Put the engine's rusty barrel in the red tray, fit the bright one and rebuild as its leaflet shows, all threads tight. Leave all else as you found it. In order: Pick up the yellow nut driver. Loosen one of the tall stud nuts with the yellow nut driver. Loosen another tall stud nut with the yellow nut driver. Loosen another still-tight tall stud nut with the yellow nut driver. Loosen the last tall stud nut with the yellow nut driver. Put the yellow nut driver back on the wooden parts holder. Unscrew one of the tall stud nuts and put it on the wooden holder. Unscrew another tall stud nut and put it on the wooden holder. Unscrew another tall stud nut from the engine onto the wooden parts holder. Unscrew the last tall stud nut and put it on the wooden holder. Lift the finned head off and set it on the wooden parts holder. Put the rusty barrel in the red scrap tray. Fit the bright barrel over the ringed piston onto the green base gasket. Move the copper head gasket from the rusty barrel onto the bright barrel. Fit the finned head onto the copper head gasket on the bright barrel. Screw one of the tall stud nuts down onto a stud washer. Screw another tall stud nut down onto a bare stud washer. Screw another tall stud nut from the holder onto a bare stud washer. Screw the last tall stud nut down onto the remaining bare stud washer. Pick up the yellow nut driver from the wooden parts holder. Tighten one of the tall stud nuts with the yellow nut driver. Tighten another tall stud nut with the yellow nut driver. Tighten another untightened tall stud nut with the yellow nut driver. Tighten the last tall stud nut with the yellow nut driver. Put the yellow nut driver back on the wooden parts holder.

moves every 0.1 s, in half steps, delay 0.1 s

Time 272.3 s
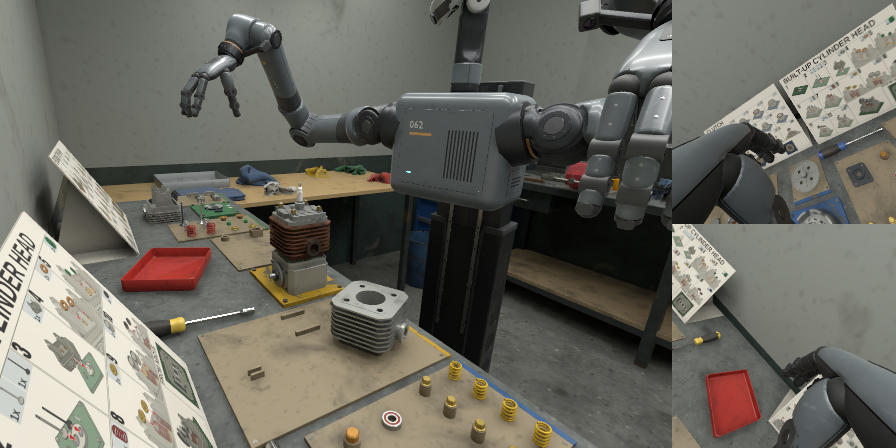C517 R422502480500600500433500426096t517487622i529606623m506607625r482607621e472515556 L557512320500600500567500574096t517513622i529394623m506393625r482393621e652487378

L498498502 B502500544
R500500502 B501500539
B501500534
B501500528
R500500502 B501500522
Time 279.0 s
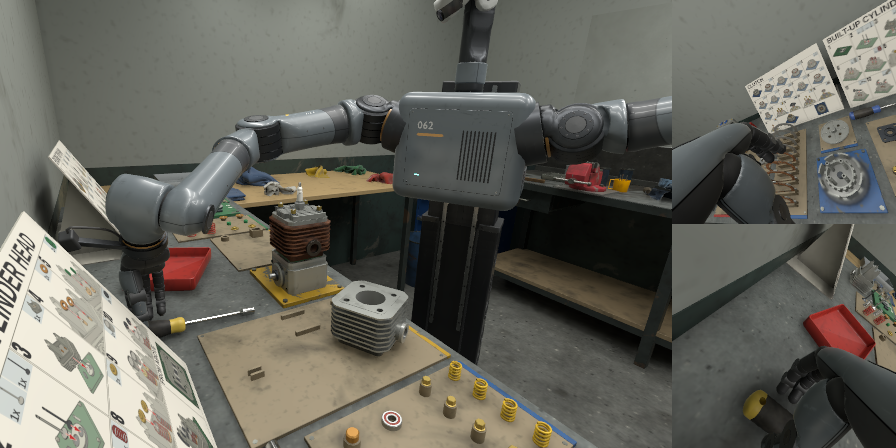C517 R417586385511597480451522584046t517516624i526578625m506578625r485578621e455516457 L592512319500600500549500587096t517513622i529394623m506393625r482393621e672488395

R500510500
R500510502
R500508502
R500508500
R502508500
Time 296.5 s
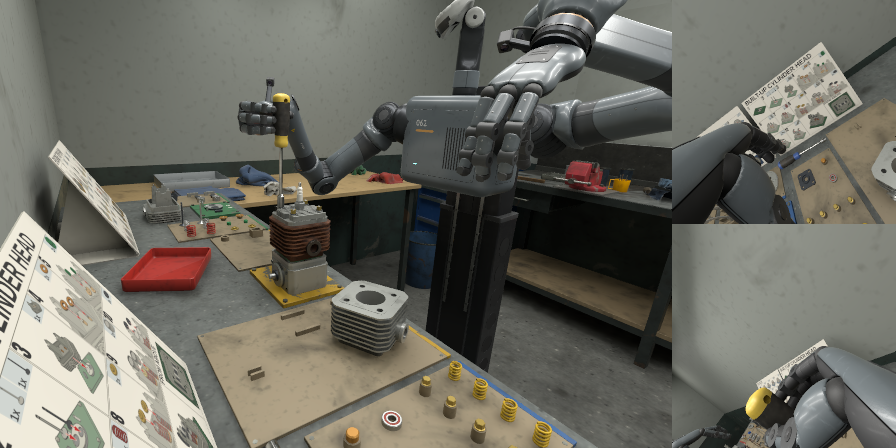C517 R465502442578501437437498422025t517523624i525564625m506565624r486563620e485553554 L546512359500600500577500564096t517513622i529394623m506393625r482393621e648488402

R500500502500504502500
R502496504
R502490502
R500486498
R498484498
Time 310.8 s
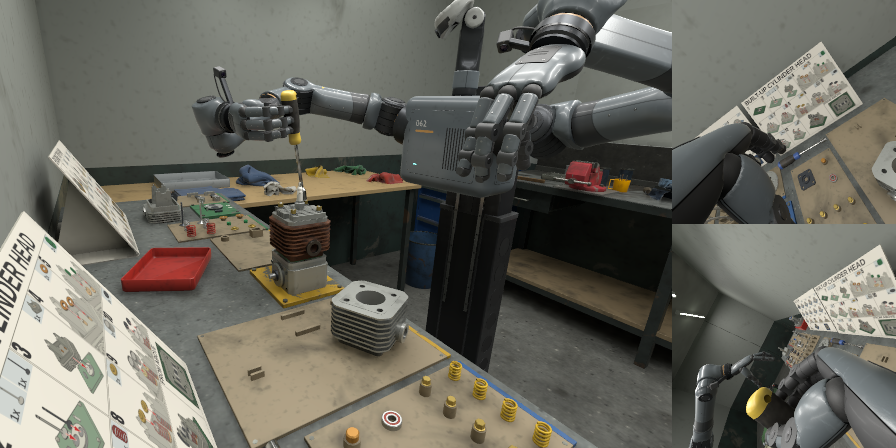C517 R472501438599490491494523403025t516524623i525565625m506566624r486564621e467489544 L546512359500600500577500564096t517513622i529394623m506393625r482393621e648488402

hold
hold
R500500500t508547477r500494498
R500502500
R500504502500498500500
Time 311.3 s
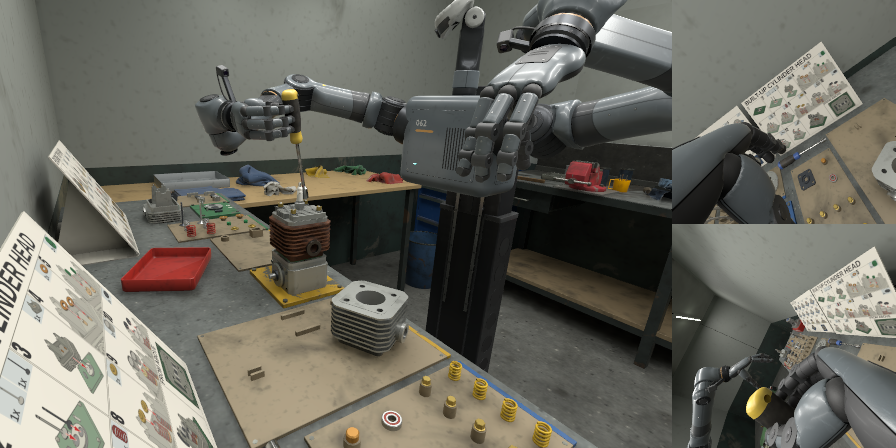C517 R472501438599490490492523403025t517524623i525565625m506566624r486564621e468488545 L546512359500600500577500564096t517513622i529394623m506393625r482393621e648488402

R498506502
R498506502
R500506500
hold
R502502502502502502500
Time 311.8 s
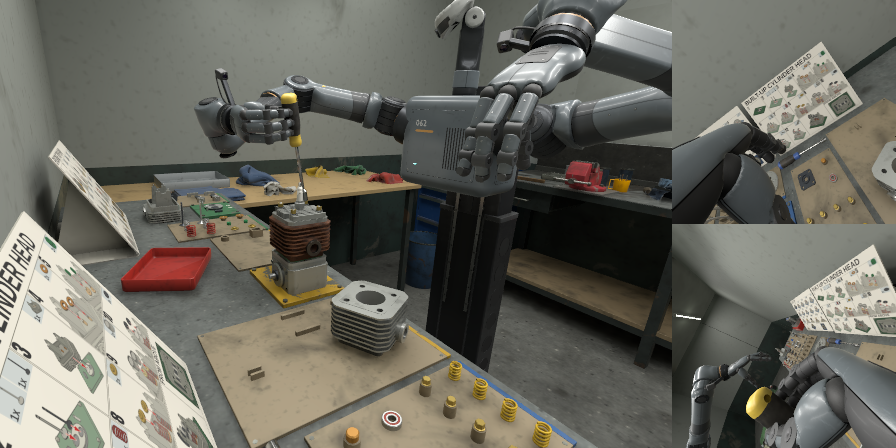C517 R472502438599490491493523403025t517524623i525565625m506566624r486564621e467489544 L546512359500600500577500564096t517513622i529394623m506393625r482393621e648488402

R502500506502514504500
R501500510502528506500
R503498514505536508500
R503498516505536508500
R505500514505536508500
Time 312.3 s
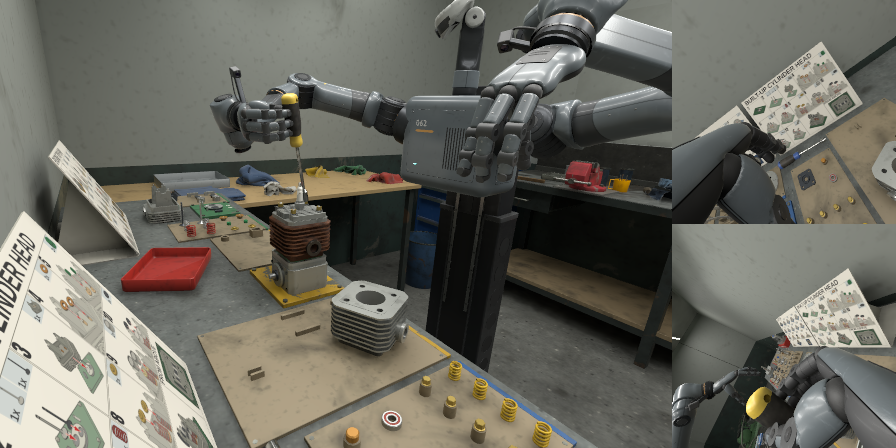C517 R472502440594496467469525408025t517524623i525565625m506566624r486564621e470485559 L546512359500600500577500564096t517513622i529394623m506393625r482393621e648488402

R507500511505534508500
R510498519497520508500
R514496527487506509500
R517498531483502509500
R517500531481500510500
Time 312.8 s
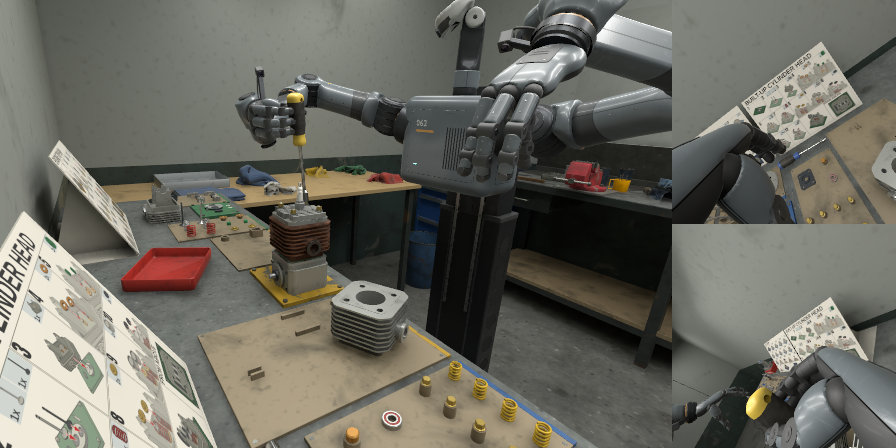C517 R475501445588500452452515413025t516524623i525565625m506566625r486565621e474485572 L546512359500600500577500564096t517513622i529394623m506393625r482393621e648488402

R516500529481500510500
R514500527483500509500
R509500517
hold
hold
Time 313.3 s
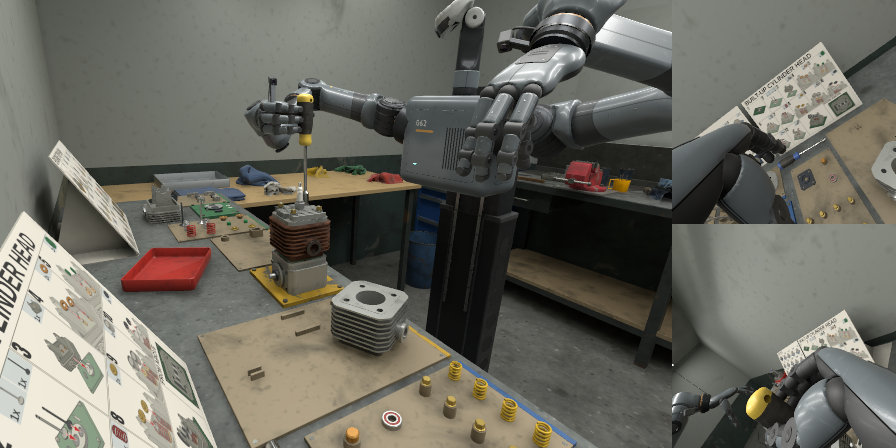C517 R478501450587500451451502413025t516524623i525565625m506566625r486565621e476487577 L546512359500600500577500564096t517513622i529394623m506393625r482393621e648488402

Rt509547477r500494498
hold
hold
R498498496500482500500
R497500492500464500500
R497502490500458500500
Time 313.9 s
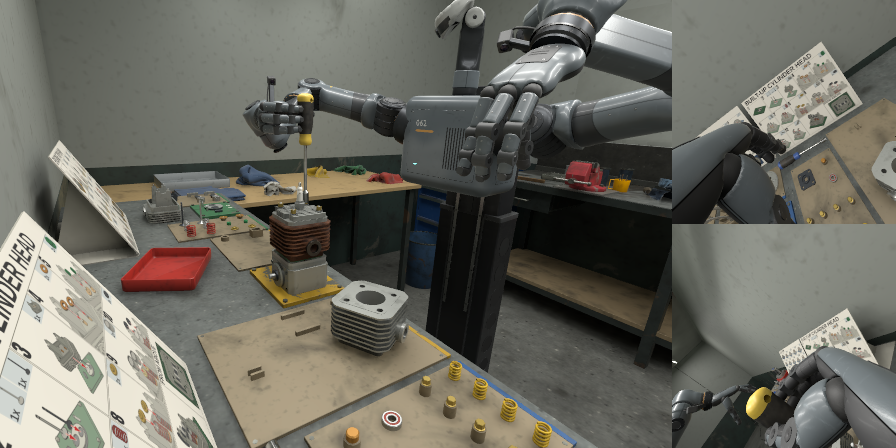C517 R478501450592500460460501408025t517524623i525565625m506566625r486564621e473488571 L546512360500600500577500564096t517513622i529394623m506393625r482393621e648488402

R497502490502458500500
R499502492502458500500r500495499
R500502494500458498500
R499502492500456500500
R501500492502456500500
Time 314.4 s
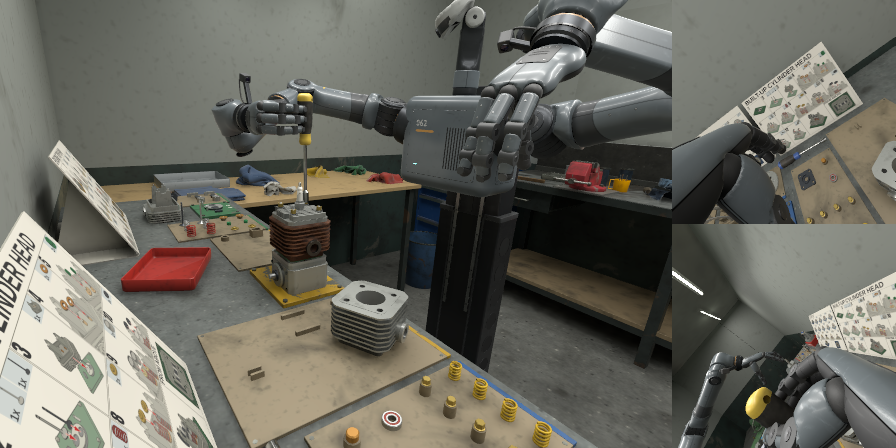C517 R478501449600500497497501400025t517523624i525565625m506565624r486564621e467491551 L546512359500600500577500564096t517513622i529394623m506393625r482393621e648488402

R501500492502456500500
R501500492502456500500
R503500492502456500500
R505500494500462500500
R502500498500482500500
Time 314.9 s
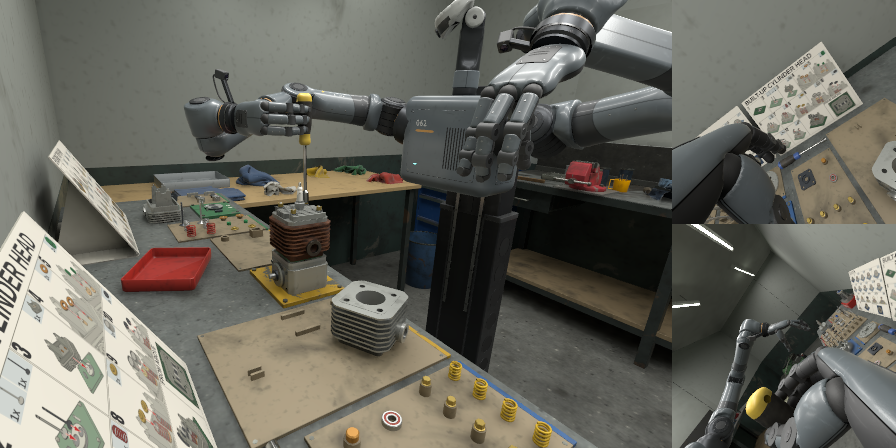C517 R478501448593500536536502407025t517524624i525565625m506566624r486564621e468496527 L546512359500600500577500564096t517513622i529394623m506393625r482393621e648488402

R498500502500504500500
R499496506
R499488506500504500500
R500482500e502482504
R502480498e502482502
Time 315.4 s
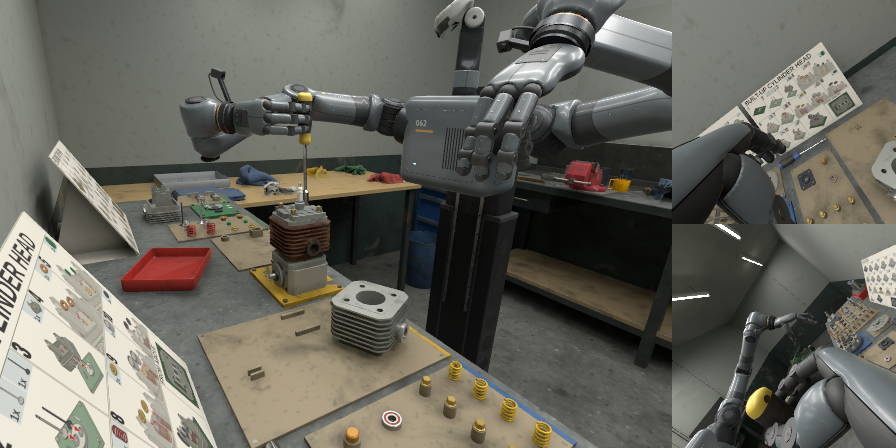C517 R478500448593500536536501407025t517524624i525565625m506566624r486564621e468494529 L546512360500600500577500564096t517513622i529394623m506393625r482393621e648488402

R502480500
R500482502
R498488502
hold
hold
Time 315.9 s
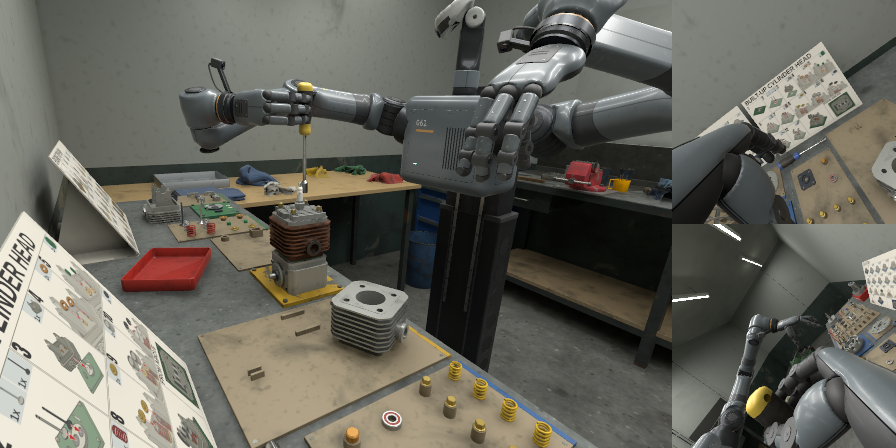C517 R478496448593500536536501407025t518524624i525565625m506566624r486564621e468492529 L546512360500600500577500564096t517513622i529394623m506393625r482393621e648488402

hold
hold
R498484504500514500500
R493470509500532500500
R471472514498552502500
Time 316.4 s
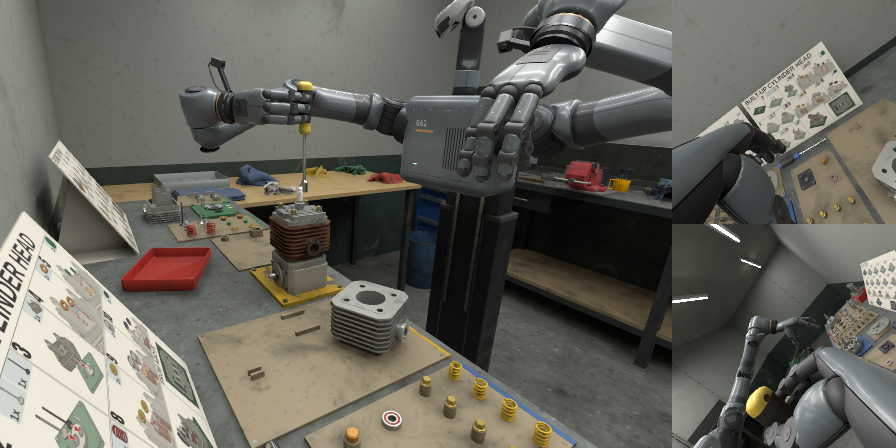C517 R477494448596500530530502405025t518524624i525565625m506566624r486564621e468490536 L546513359500600500577500564096t517513622i529394623m506393625r482393621e648488402

R447482518498566502500
R432490522498576502500
R429494520498580502500
R435496517498578502500
R447498512498568502500
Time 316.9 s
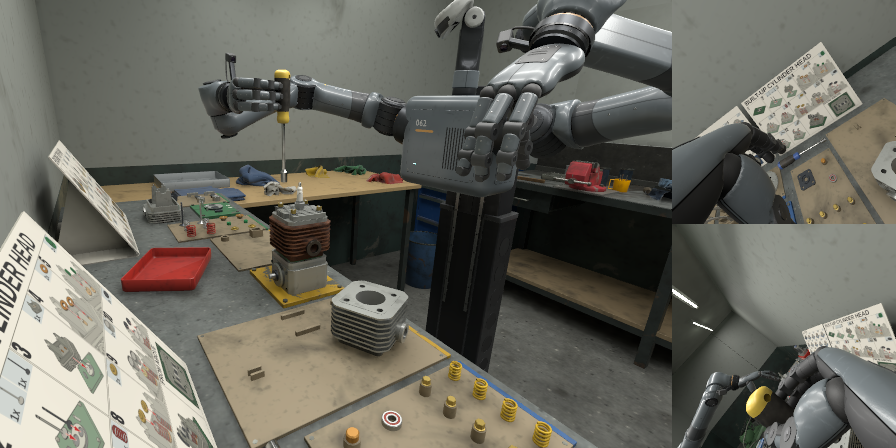C517 R462490450594502466466500406025t518524624i525565625m506566624r486563621e472486568 L546512360500600500577500564096t517513622i529394623m506393625r482393621e648488402

R471502494501536508500
R494508474501504518500
R506516451503484532500
R511528437506472544500e474490410
R512540431506466554500
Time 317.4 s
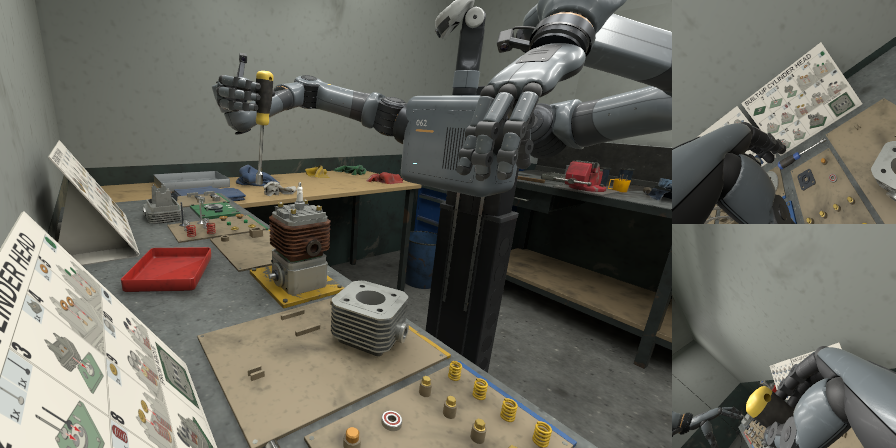C517 R458493444587518453454492412025t518524624i525565625m506565624r486563621e470485562 L546512360500600500577500564096t517513622i529394623m506393625r482393621e648488402

R514550431505462562500
R511562437507462564500
R503572444507462562500
R494584452507460562500
R486592457505460564500
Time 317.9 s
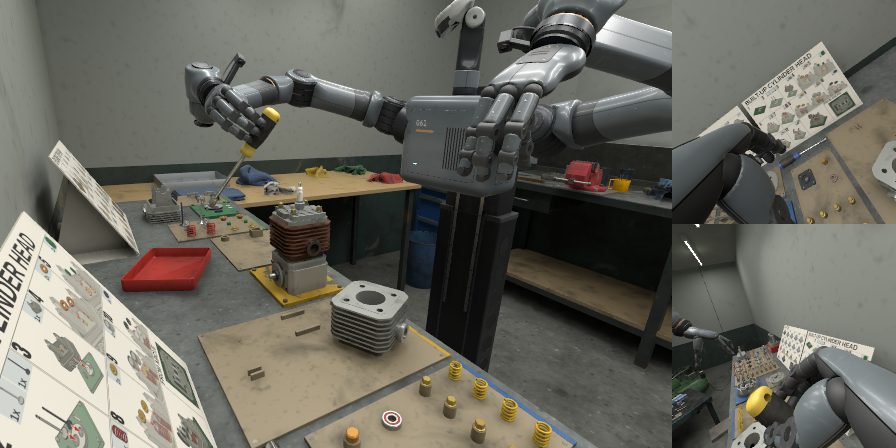C517 R459512428573567486497484401025t518524624i525565625m506565624r486563621e469486529 L546512359500600500577500564096t517513622i529394623m506393625r482393621e649488402

R475598462505462564500
R465606469505462562500
R458620477507462562500
R457634488507464558500
R466638499504472548500
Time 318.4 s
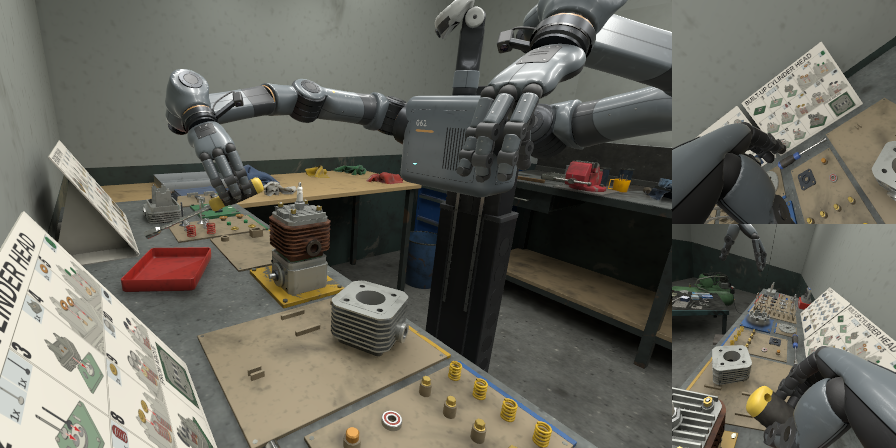C517 R449544420525596511538500408025t518524624i525565625m506565624r486563621e478500504 L546512359500600500577500564096t517513622i529394623m506393625r482393621e648488402

R475638510503478540500
R483624517501484530500t506547477r500495499
R493606517500488520500
R497580510501494512500
R498560502500498506500r500493498
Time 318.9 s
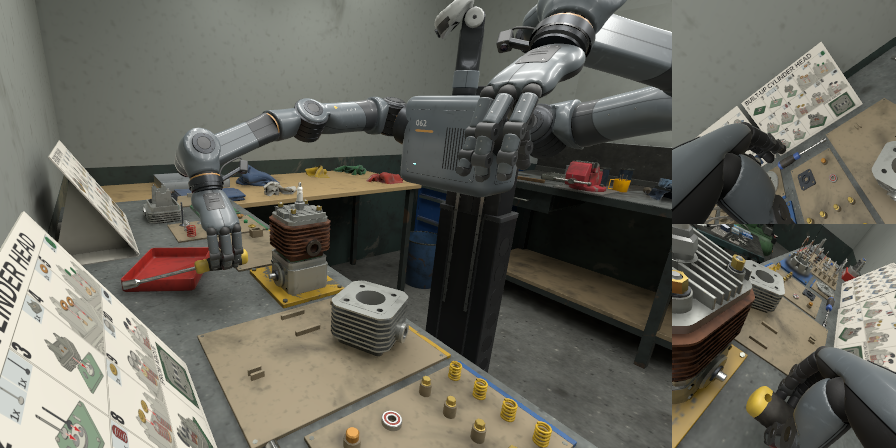C517 R444577423495599515552515416025t517524624i525565625m506566625r486564621e478509504 L546512360500600500577500564096t517513622i529394623m506393625r482393621e648488402

R498544500
R500532500
R500516500
hold
R500498500498500502500
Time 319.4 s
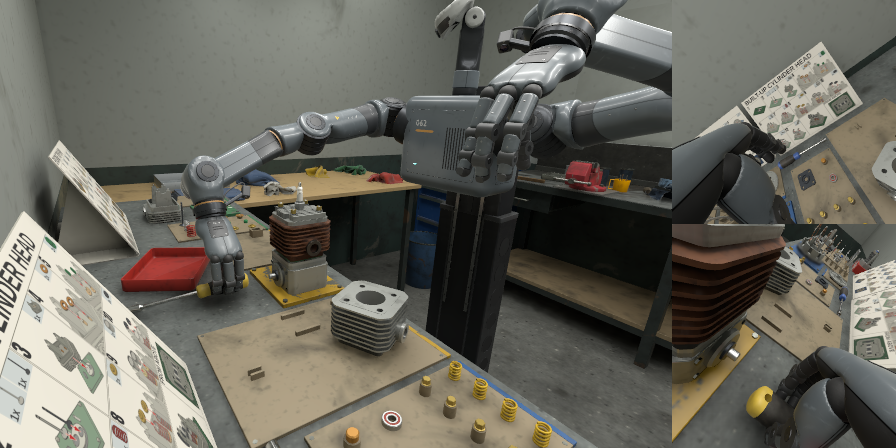C517 R444586423494599515552516416025t517524624i525565625m506566625r486563621e480515503 L546512359500600500577500564096t517513622i529394623m506393625r482393621e648488402

hold
hold
hold
R498504500
R498508500
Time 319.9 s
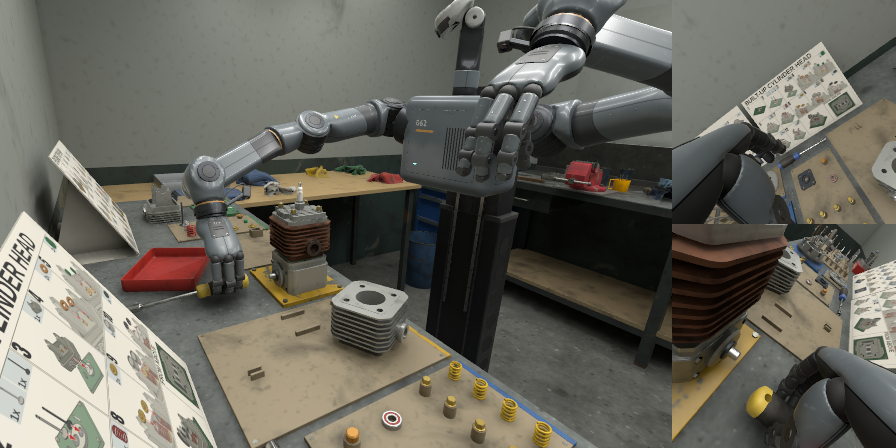C517 R444587423493599515552516416025t517524624i525565625m506566625r486563621e480514503 L546512359500600500577500564096t517513622i529394623m506393625r482393621e648488402

R500510500
R502510498
R502510500
R500510500
R498510500
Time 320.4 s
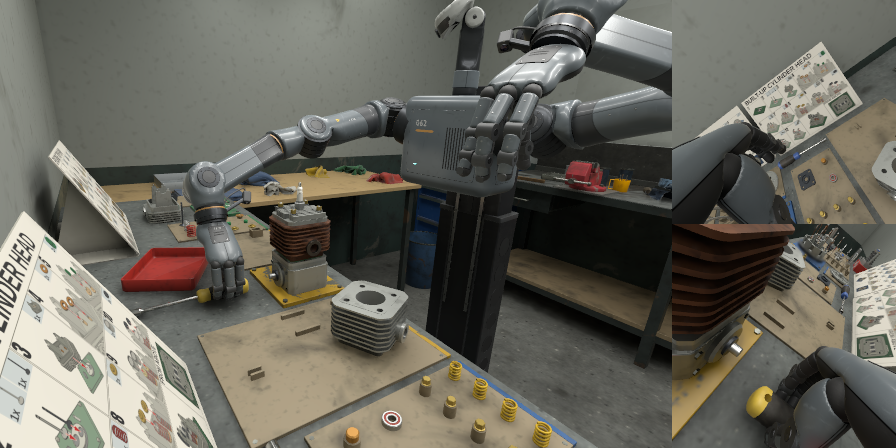C517 R444589423493599515552516416025t517524624i525565625m506566625r486563621e481517502 L546512359500600500577500564096t517513622i529394623m506393625r482393621e648488402

R500510500
R500500500
hold
hold
hold
